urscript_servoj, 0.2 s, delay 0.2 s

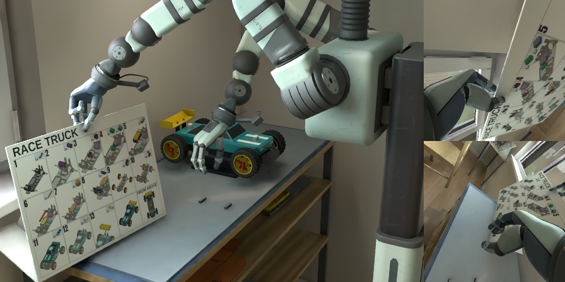R joints 123 -11 57 110 22 14 -34, 350 166 165, 0 1 -100, 43 90 1, 26, tips 12 20 104, 20 59 106, 6 58 105, -8 34 55. L joints 149 4 -14 101 7 -9 -35, 559 386 304, -5 49 -87, -98 13 12, 0, tips 13 -28 104, 20 -39 104, 6 -39 104, -8 -36 47. Torso joints 780. Base. Camera -388 1427 772, 47 -81 -35, -87 -50 -1
servoj([2.1410, -0.1975, 0.9934, 1.9279, 0.3816, 0.2368, -0.5925]) # right
rq_move(172) # right
set_thumb([0.012, 0.020, 0.104]) # right
set_index([0.020, 0.059, 0.106]) # right
set_middle([0.006, 0.058, 0.105]) # right
set_ring([-0.008, 0.034, 0.055]) # right
servoj([2.6052, 0.0726, -0.2484, 1.7638, 0.1233, -0.1638, -0.6192]) # left
rq_move(255) # left
set_thumb([0.013, -0.028, 0.104]) # left
set_index([0.020, -0.039, 0.104]) # left
set_middle([0.006, -0.039, 0.104]) # left
set_ring([-0.008, -0.036, 0.047]) # left
set_torso([0.780])
set_base([0.000, 0.000, 0.0000])

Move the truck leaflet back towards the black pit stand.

servoj([2.1407, -0.1987, 0.9937, 1.9269, 0.3822, 0.2368, -0.5919]) # right
rq_move(171) # right
set_index([0.021, 0.058, 0.106]) # right
set_ring([-0.008, 0.034, 0.054]) # right
servoj([2.6148, -0.0490, -0.1412, 1.8011, 0.2060, -0.1900, -0.4508]) # left
set_thumb([0.015, -0.042, 0.098]) # left
set_index([0.018, -0.034, 0.102]) # left
set_middle([0.005, -0.035, 0.101]) # left
set_ring([-0.008, -0.035, 0.048]) # left
set_base([0.000, 0.000, 0.0002])
